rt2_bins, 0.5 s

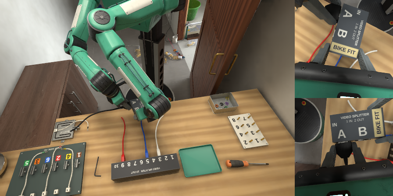R 539 213 173, -21 29 -93, 58 81 12, 39. L 553 311 170, -12 -49 -86, -83 53 -18, 68. Camera 850 552 830, -49 -33 -81, -48 87 -6

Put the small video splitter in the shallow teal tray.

0 137 122 125 126 128 130 188 121 134 126 133 128 114 128
